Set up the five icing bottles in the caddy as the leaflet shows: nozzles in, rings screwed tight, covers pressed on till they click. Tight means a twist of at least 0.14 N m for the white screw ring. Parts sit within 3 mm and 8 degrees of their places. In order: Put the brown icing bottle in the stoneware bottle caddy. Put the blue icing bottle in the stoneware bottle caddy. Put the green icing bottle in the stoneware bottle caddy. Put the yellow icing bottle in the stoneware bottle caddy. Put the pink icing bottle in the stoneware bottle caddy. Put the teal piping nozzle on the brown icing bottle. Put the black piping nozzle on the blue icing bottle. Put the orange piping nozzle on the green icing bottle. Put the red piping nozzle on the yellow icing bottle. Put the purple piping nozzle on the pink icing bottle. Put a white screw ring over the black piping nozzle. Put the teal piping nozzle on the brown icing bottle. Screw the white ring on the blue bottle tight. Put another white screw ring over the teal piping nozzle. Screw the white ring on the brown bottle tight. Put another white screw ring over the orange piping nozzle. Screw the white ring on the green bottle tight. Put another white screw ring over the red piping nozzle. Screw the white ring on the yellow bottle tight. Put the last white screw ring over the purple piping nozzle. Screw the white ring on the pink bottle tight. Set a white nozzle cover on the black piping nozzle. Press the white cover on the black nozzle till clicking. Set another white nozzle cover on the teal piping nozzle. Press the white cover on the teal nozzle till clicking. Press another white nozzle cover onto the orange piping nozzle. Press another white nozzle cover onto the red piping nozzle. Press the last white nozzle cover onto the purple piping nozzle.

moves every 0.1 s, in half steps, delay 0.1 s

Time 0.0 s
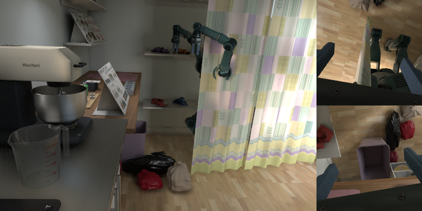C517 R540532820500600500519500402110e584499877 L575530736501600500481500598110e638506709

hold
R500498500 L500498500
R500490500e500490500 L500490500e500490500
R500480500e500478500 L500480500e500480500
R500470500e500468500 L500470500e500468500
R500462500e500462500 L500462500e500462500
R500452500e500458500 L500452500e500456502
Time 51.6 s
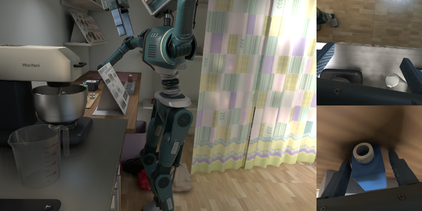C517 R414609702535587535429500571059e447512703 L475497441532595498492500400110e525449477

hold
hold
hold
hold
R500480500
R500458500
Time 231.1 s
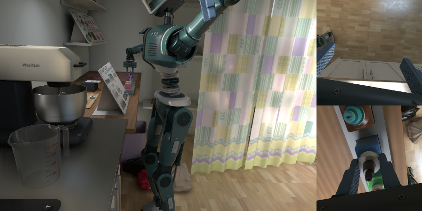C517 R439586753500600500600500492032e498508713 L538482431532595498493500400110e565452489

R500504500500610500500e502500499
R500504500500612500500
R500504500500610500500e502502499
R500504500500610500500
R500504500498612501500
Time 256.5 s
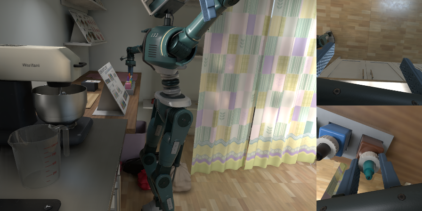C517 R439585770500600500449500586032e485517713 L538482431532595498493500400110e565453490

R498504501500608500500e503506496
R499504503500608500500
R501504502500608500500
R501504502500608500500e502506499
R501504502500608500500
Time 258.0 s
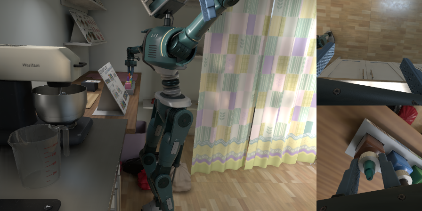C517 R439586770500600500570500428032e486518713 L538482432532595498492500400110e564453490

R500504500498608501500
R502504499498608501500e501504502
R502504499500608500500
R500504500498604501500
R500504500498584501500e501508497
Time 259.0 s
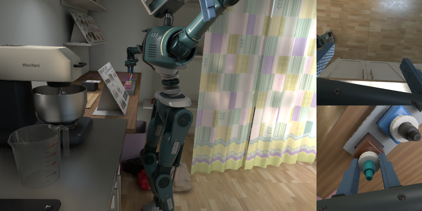C517 R439586770500600501447500415032e486519713 L538482432532595498492500400110e565453490

R500500500500500500500
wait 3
R500502500500496500510
R500502500498486501500
R501502502498450501500
R501500502500412500500
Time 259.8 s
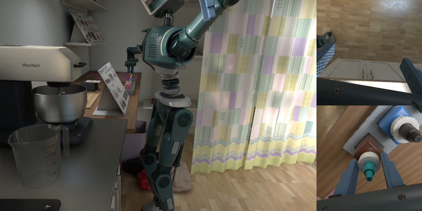C517 R439586770500600500449500414038e486519713 L538482432532595498492500400110e565453490

R501500502502392499500e501500497
R500500500502384499500
R500500500500380500500
R500500500500380500500e497498502
R498500501500380500500
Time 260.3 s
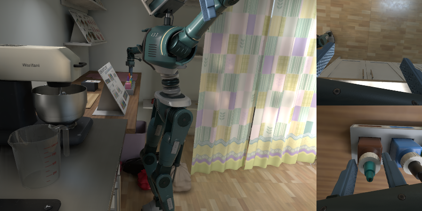C517 R439586770500600500541500409042e486518713 L538482432532595498493500400110e565452490

R498500501500380500500e497504499
R500500500503380501500
R500500500501380502500
R500500500500380500500
R498500501502380499500e496500500
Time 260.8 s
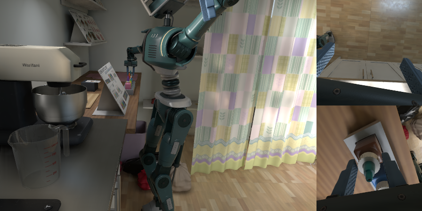C517 R439586770500600499600500494042e486518713 L538482432532595498492500400110e564453490

R498500501503380501500
R500500500501380502500
R502500499500380500500e500502500
R499500498500380500500
R499500498500380500500
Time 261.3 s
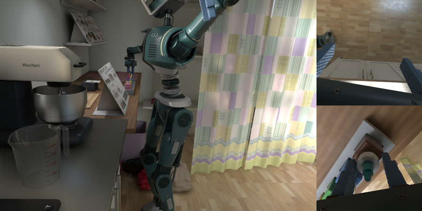C517 R439586770500600500552500586042e485518713 L538482432532595498492500400110e565453490

R500500500502380499500e502504499
R500500500500380500500
R500500500500380500500
R500500500500380500500
R500500500501380502500e503502501
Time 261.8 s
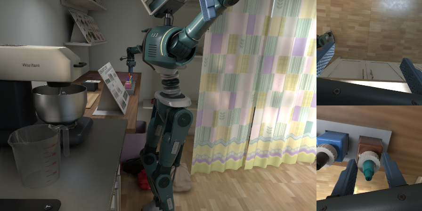C517 R439586770500600500449500586042e485518713 L538482432532595498493500400110e565452490

R500500500501380502500
R500500500500380500500
R500500500502380499500e500502500
R500500500500386500500
R500500500500414500500
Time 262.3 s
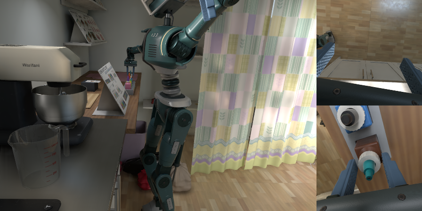C517 R439586770500600500400500494042e486518713 L538482432532595498492500400110e565453490

R501500502500444500480
R500500500500474500500
R500500500500492500500
hold
hold
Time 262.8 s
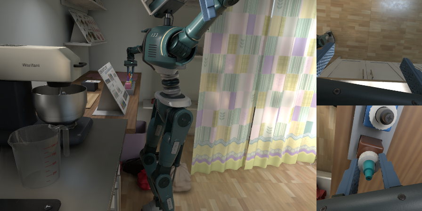C517 R439586770500600500413500450032e485517713 L538482432532595498492500400110e565453490

hold
R500502500500546500500
R500502500500590500500e502506499
R500502500500610500500
R499502498500610500500
R500502500498610501500e498500501
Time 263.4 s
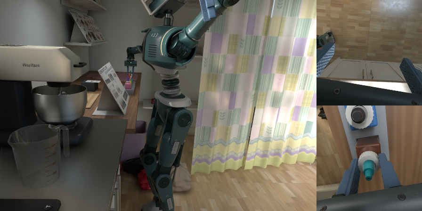C517 R439586770500600500400500499032e485518713 L538482432532595498492500400110e565453490

R500502500498612501500
R499502498498612501500e502506499
R499502498500610500500
R499502498500610500500
R500502500500612500500e498502501
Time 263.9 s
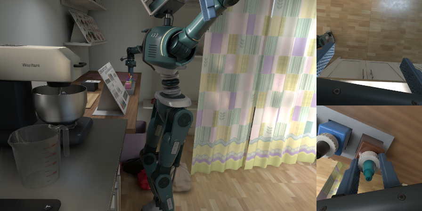C517 R439586770500600500446500584032e486518713 L538482432532595498492500400110e564453490

R500502500498610501500
R500502500498612501500
R498502501500610500500e501504497
R498502501500610500500
R498502501500610500500
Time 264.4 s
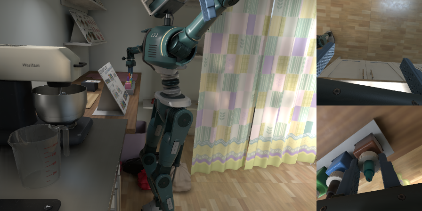C517 R439586770500600500542500591032e485518713 L538482432532595498493500400110e565453490

R500502500500612500500e503502498
R500502500501612502500
R500502500500612500500
R498502501500610500500e501504497
R498502501500610500500
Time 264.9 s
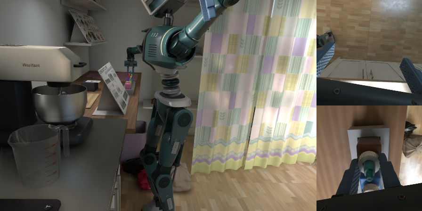C517 R439586770500600500599500513032e485518713 L538482432532595498493500400110e565452490

R500502500498612501500
R501502502500612500500
R500502500500612500500e502504499
R500502500500610500500
R500502500500610500500
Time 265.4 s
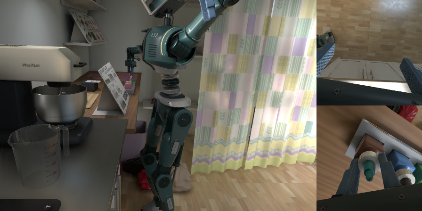C517 R439586770500600500564500423032e485518713 L538482432532595498493500400110e565452490

R500502500500612500500e502504499
R500502500498612501500
R500502500498606501500
R500502500500586500500
R500500500500558500500e500504500
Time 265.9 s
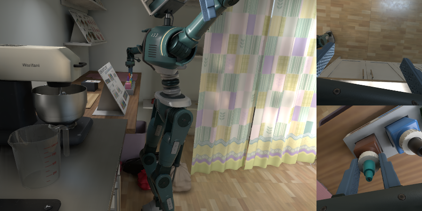C517 R439587770500600500470500405032e485519713 L538482432532595498492500400110e565453490

R500500500500532500500
hold
hold
hold
R502500499500496500510
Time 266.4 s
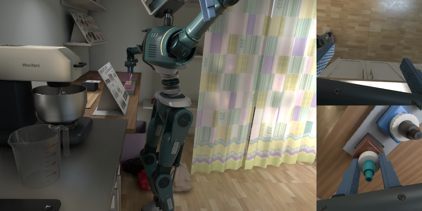C517 R439587770500600500445500416032e485519713 L538482432532595498493500400110e565452490

R502498499500486500500
R500498500501450502500
R500500500500412500500
R501500502500390500500e501502497
R500500500500382500500
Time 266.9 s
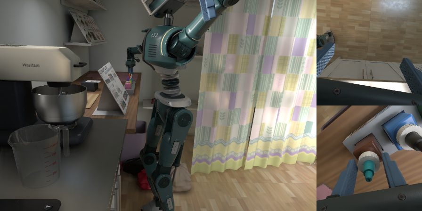C517 R439586770500600500476500403042e486518713 L538482432532595498492500400110e565453490

R500500500500382500500
R500500500502380499500e502502499
R500500500500380500500
R500502500500380500500
R500500500500380500500
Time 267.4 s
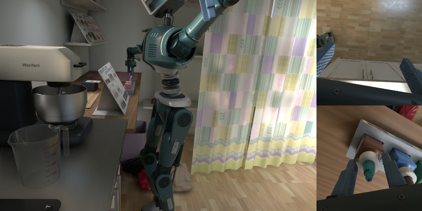C517 R439586770500600500574500433042e486519713 L538482432532595498492500400110e565452490

R500500500501380502500e503500501
R498500501501380502500
R500500500502380499500e502504499
R500500500502380499500
R500500500500380500500
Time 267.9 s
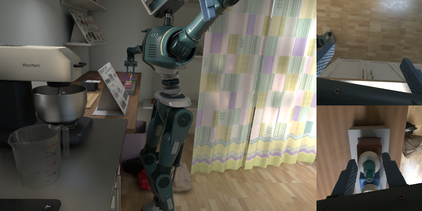C517 R439586770500600500594500535042e485518713 L538482432532595498492500400110e565452490

R500500500500380500500e498498501
R500500500501380502500
R500500500501378502500e503502501
R500500500502380499500
R500500500502380499500
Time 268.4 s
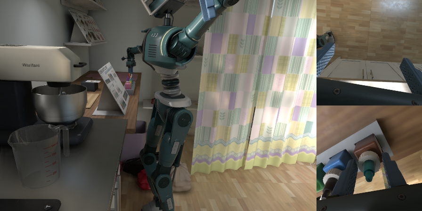C517 R439586770500600500512500599042e486518713 L538482432532595498492500400110e565453490

R500500500500380500500e501504497
R500500500500380500500
R500500500500380500500
R500500500500380500500e497498502
R500500500500378500500
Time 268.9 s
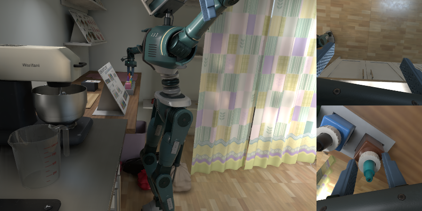C517 R439586770500600500425500566042e486518713 L538482432532595498492500400110e565452490

R500500500500380500500e501504497
R500500500502386499500
R500500500502414499500
R500500500500444500480
R500500500500474500500
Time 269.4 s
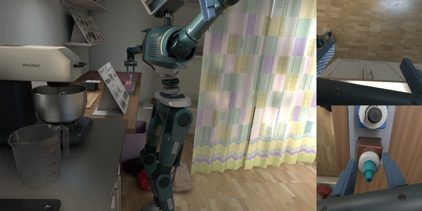C517 R439586770500600500408500462042e486518713 L538482432532595498492500400110e565452490

R500500500500492500500
hold
hold
hold
R500502500500544500500
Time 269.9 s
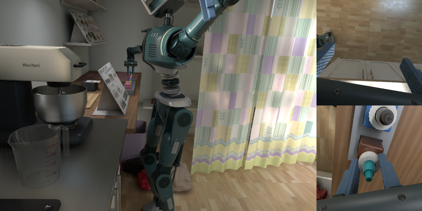C517 R439586770500600500413500451032e485517713 L538482432532595498492500400110e565452490

R500502500500588500500e500506500
R500502500500608500500
R500502500498610501500
R500502500498612501500e498500501
R500502500500612500500
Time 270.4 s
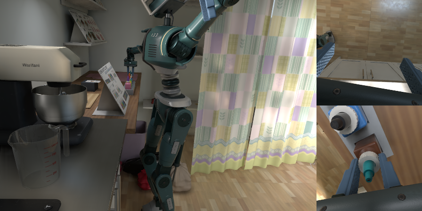C517 R439586770500600500404500530032e485518713 L538482432532595498492500400110e565452490

R500502500500610500500e502506499
R500502500498610501500
R500502500498610501500
R500502500500612500500
R500502500500612500500e502506499
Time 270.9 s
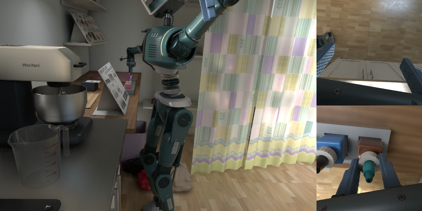C517 R439586770500600500473500596032e485518713 L538482432532595498492500400110e565453490

R500502500498612501500
R500502500498612501500
R500502500500610500500
R500502500500610500500e502504499
R500502500500610500500
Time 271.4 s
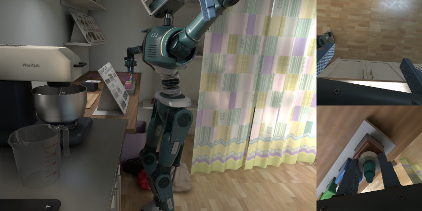C517 R439587770500600500567500574032e485518713 L538482432532595498492500400110e565453490

R500502500500612500500
R500502500500612500500e500504500
R500502500500610500500
R500502500501610502500
R500502500501610502500e504502500
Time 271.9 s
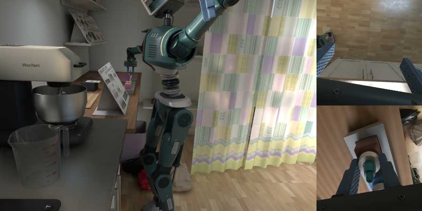C517 R439587770500600500599500483032e485519713 L538482432532595498492500400110e564453490

R500502500498610501500
R500502500498612501500
R500502500500612500500e502506499
R500502500500610500500
R500502500500610500500
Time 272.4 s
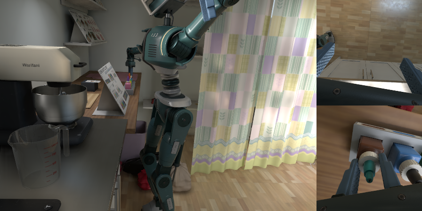C517 R439587770500600500538500408032e485519713 L538482432532595498493500400110e565452490

R500502500500610500500
R500502500500606500500e500504500
R500502500498584501500
R500502500498560501500
R500502500500532500500
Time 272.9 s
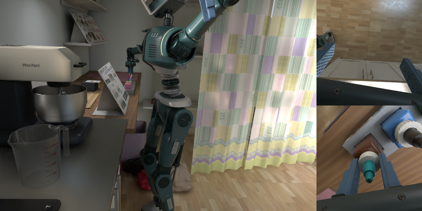C517 R439587770500600500454500411032e485519713 L538482432532595498492500400110e565453490

hold
hold
hold
R500502500500496500510
R500500500500486500500
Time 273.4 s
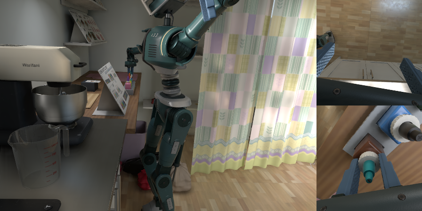C517 R439587770500600500446500416032e485519713 L538482432532595498492500400110e565453490

R500500500500456500500
R500500500500426500500
R498500501500408500500e497504499
R498500501500400500500
R500500500501398502500
